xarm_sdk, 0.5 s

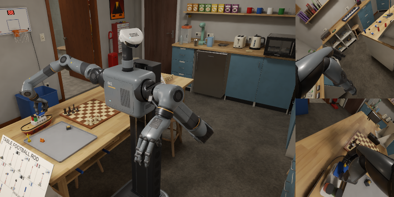R 254 -727 119, 14 -1 -99, -98 -15 -14, 32, tips 14 19 124, 25 67 124, 6 68 123, -14 43 56. L 418 440 405, 0 0 -100, -100 0 0, 96, tips 17 13 122, 29 -106 123, 6 -107 125, -18 -107 121. Base. Camera 939 837 914, -72 -56 -42, -62 79 0
right.set_servo_cartesian([253.9, -727.3, 118.9, -172.0, -1.8, -81.6])
right.set_gripper_position(283)
right.move_thumb(14.0, 18.8, 123.7)
right.move_index(25.3, 66.7, 124.0)
right.move_middle(5.6, 67.8, 123.3)
right.move_ring(-13.6, 43.1, 56.1)
left.set_servo_cartesian([418.2, 440.3, 404.6, 180.0, -0.1, -90.0])
left.set_gripper_position(850)
left.move_thumb(16.9, 12.6, 122.0)
left.move_index(29.1, -106.0, 123.5)
left.move_middle(5.6, -106.9, 124.6)
left.move_ring(-18.0, -107.0, 121.0)
base.move(0.0, 0.0, 0.0)

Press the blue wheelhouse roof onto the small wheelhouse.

right.set_servo_cartesian([254.0, -726.9, 108.7, -172.1, -1.7, -81.4])
right.set_gripper_position(151)
right.move_thumb(22.4, 62.6, 106.7)
right.move_index(23.4, 49.3, 118.2)
right.move_middle(5.6, 49.3, 116.1)
right.move_ring(-13.4, 42.6, 56.5)
left.set_servo_cartesian([417.7, 439.4, 404.5, 180.0, 0.0, -90.0])
